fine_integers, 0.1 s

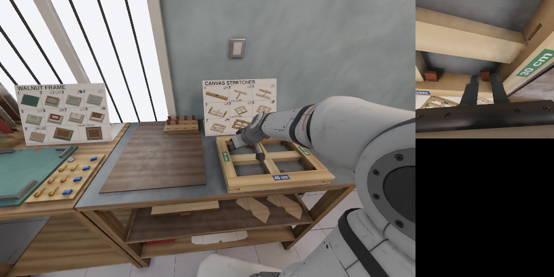R 518 129 45, 45 33 -83, -59 81 0, 22. Base. Camera 9 166 461, 79 15 -60, 18 -98 0
51808,12945,4484,-7982,24387,2417,2155,0,0,0

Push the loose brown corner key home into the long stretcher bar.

51814,12948,4765,-7990,24387,2419,6155,2,0,0
